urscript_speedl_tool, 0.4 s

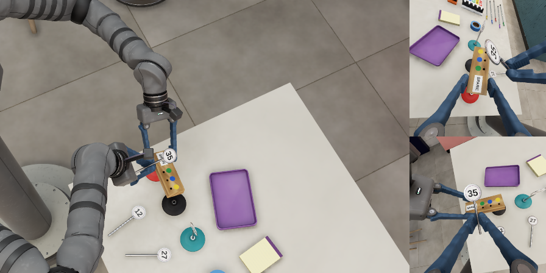R -78 1471 551, 44 85 29, 37 12 -92, 4. L -43 1531 598, 10 73 -67, -89 -23 -38, 47. Camera 1649, 4 92 40, 100 -5 0

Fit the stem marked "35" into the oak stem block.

speedl(in_tool([0.080, 0.054, -0.014, 0.23, 0.55, -0.29]), a=5) # right
rq_move(255) # right
speedl(in_tool([0.052, -0.012, 0.012, -0.10, 0.08, -0.11]), a=5) # left
rq_move(179) # left
